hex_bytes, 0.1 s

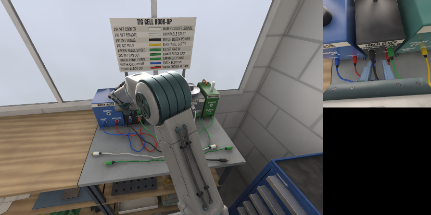R -188 496 619, -5 85 52, 99 0 10, 26. Base. Head -11 37. Camera 654, 0 60 80, 100 0 0

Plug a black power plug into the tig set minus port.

7459327C977D7F98D8C31800800800800800
